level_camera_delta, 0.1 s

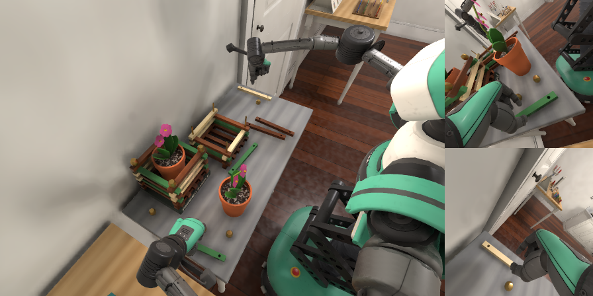R 144 617 871, 0 100 0, 44 0 90, 11, tips 15 29 124, 15 65 126, 6 44 74, -10 40 66, -22 39 60. L -73 672 180, 0 100 -1, -39 -1 -92, 11, tips 15 -29 124, 15 -65 125, 6 -43 74, -10 -40 66, -21 -39 60. Base. Camera 1514, 0 79 61, 100 0 0

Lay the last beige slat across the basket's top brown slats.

R509535511500509500500t500500500i500499500m500500500r500500499l500500500 L500500500500500500501t500500500i500499500m500499500r500500500l500500499 B500500500
